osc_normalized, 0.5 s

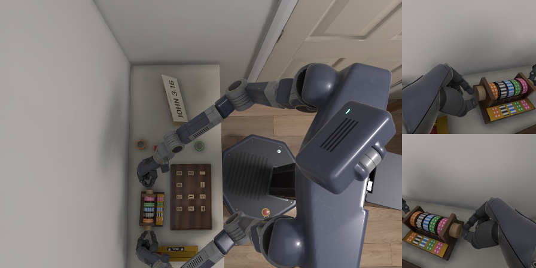R 529 174 45, -18 66 -73, 97 26 0, 0, tips 14 41 123, 17 54 125, 6 43 72, -10 40 64, -21 39 58. L 477 363 44, 18 -66 -73, -97 -26 0, 2, tips 16 -34 124, 16 -59 126, 6 -43 75, -10 -40 66, -21 -39 60. Base. Camera 322 128 1405, 4 -15 -99, -97 -25 0

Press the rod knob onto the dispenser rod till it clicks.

[-0.125, -0.376, 0.480, -0.260, -0.081, -0.009, 0.10, -0.001, -0.209, 0.003, -0.008, 0.213, 0.002, 0.000, 0.000, 0.011, 0.000, -0.001, 0.011, -0.001, 0.000, 0.011, -0.294, 0.269, 0.475, 0.266, 0.081, 0.005, 0.08, -0.007, 0.191, 0.000, -0.005, -0.192, -0.001, 0.000, 0.000, 0.000, 0.000, 0.000, 0.000, 0.000, 0.000, 0.000, 0.000, 0.000, 0.000]
